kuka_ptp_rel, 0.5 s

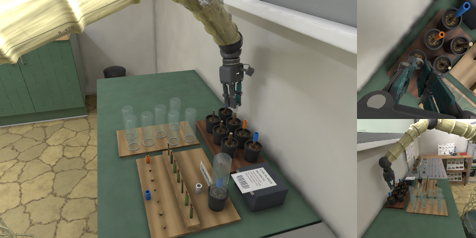R joints 113 21 19 62 -44 -61 -64, 940 -407 163, -4 -20 -98, -98 21 0, 17. Torso joints 720. Base. Camera 133 -760 644, 66 51 -55, 62 -79 1

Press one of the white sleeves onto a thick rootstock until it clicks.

PTP_REL {A1 -1.98, A2 -0.29, A3 -0.24, A4 -0.65, A5 0.07, A6 1.53, A7 0.17}
GRIP(0.0)
